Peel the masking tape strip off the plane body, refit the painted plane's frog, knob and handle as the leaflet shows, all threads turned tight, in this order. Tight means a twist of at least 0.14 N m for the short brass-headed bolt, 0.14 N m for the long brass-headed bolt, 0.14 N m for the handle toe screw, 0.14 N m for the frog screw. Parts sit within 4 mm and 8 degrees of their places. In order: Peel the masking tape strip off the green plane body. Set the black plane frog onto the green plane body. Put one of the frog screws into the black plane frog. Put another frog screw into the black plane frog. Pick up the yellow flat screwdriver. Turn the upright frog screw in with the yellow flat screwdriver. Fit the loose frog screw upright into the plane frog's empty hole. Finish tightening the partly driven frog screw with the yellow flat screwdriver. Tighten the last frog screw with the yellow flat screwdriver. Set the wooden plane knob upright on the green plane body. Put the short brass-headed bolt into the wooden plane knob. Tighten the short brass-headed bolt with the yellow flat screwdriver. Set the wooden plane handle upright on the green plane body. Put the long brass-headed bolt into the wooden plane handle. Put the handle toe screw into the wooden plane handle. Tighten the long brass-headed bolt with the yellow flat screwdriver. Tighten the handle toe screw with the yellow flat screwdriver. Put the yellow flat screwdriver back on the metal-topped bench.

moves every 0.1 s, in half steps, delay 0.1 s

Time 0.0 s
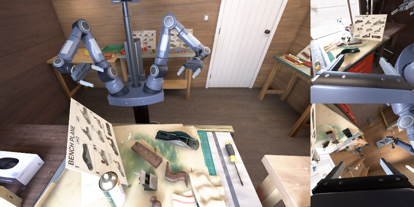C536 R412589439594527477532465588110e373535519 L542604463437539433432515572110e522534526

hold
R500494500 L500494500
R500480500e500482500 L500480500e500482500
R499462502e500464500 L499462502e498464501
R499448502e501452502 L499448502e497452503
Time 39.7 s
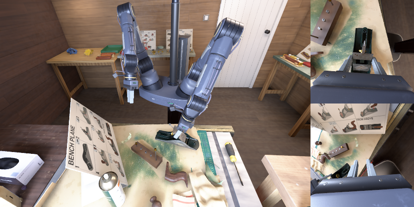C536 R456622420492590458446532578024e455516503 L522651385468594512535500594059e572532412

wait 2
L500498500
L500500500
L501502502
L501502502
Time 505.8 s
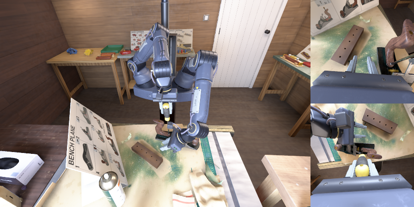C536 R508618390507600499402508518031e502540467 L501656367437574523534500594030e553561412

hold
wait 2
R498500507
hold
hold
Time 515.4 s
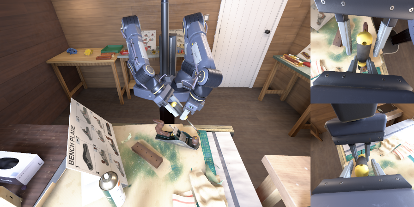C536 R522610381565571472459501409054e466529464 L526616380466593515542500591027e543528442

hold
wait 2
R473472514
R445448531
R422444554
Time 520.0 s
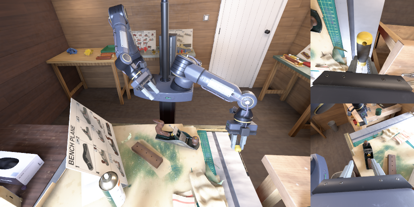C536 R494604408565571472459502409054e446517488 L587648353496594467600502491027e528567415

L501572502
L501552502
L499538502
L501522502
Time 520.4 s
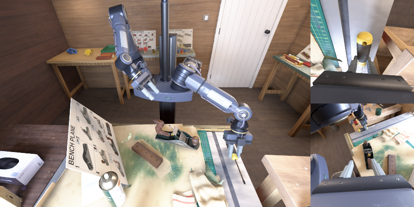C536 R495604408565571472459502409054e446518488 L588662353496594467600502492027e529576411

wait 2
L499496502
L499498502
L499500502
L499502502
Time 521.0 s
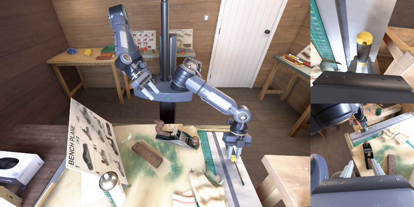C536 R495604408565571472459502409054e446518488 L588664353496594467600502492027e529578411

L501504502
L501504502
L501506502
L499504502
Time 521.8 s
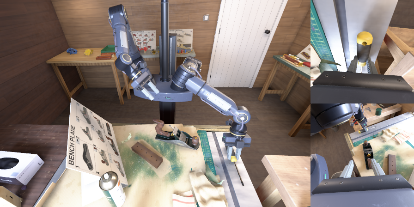C536 R495604408565571472459502409054e446518488 L588666353496594467600502492027e530578411

hold
hold
L499498502500500500529
hold
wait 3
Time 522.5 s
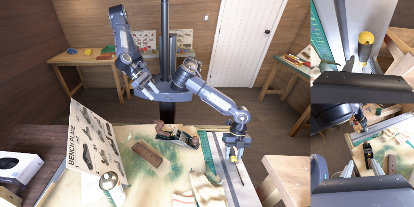C536 R495604408565571472459502409054e446518488 L588666353496594467600502492054e530578411

hold
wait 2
L501476502
L501452504
L502428508
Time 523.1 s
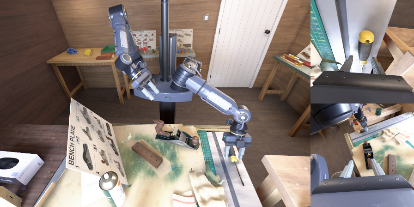C536 R495604408565571472459502409054e446518488 L588663353496594467600502492056e530577411

L500416515
L502400522e487448525
L502392529
L503396532
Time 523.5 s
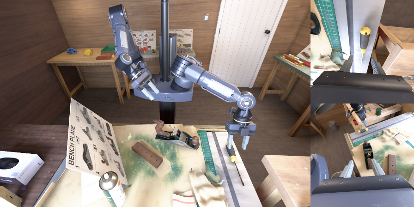C536 R495604408565571472459502409054e446518488 L588645356496594467600502492056e528567415

L502400535
L503418530500500500500
L500434523
L502462514
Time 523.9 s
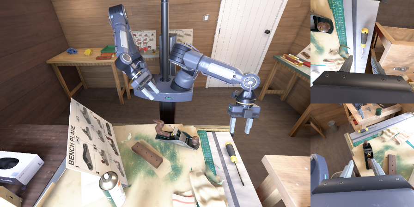C536 R494604408565571472459502409054e446517488 L589626362496594467600501492056e526556422

hold
L501498502
hold
hold
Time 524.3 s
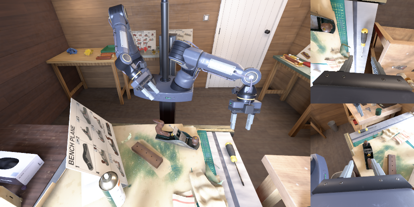C536 R495604408565571472459502409054e446518488 L589623363496594467600502492056e526553423

hold
hold
hold
hold
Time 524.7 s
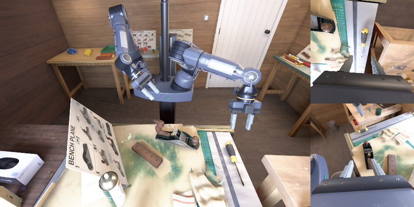C536 R495604408565571472459502409054e446517488 L589623363496594467600502492056e526553423

hold
hold
hold
hold
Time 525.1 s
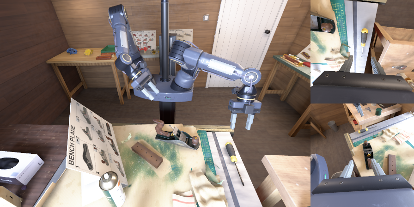C536 R495604408565571472459502409054e446517488 L589623363496594467600502492056e526553423

done
